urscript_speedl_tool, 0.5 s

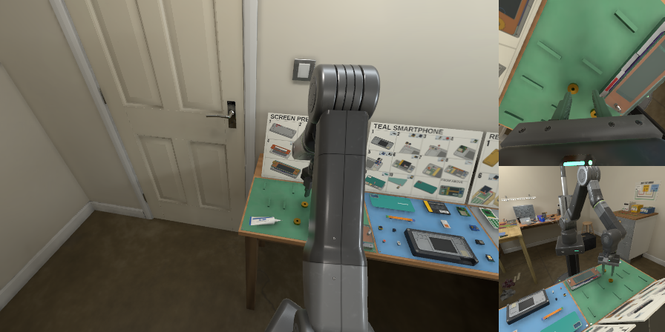R 243 658 618, 0 100 0, 49 0 -87, 39. Base. Camera 726, 0 63 78, 100 0 0

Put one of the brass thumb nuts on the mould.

speedl(in_tool([-0.005, -0.038, 0.002, 0.01, 0.00, -0.19]), a=5)
rq_move(165)
set_base([0.000, 0.000, 0.000])
